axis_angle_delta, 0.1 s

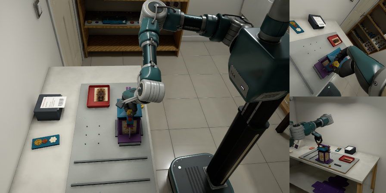R 512 -23 234, 1 1 -100, 34 -94 0, 18, tips 15 30 124, 24 63 125, 6 63 125, -10 43 56, -22 41 51. Base. Camera 609 552 916, -18 -68 -71, -98 20 6

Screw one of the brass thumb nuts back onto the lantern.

position: -0.1 0.0 0.1; rotation: -0.04 0.15 -0.99 2.1; gripper: 0.3; thumb: 0.2 1.6 -0.5; index: -0.1 -0.8 -0.2; middle: 0.0 -0.8 -0.3; ring: 0.0 0.0 0.0; little: 0.1 -0.1 0.1
base: 0.0 0.0 0.0
